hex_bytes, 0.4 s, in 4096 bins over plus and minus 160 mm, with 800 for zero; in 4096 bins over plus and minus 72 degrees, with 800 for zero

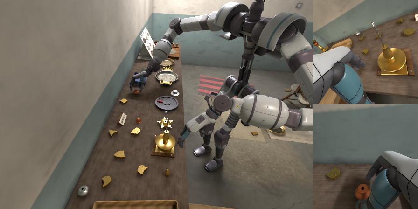R -145 797 1234, -15 82 -56, -96 1 27, 39, tips 21 17 153, 22 99 155, 9 54 93. L 212 697 614, 0 100 0, 90 0 43, 119, tips 22 14 152, 30 -130 154, 6 -130 154. Base. Camera 839, 2 61 79, 100 -4 0

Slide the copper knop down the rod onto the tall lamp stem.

7C2805894800800800AB7800800800800800800800800800800800800800800800000800800800800800800800800800800800800
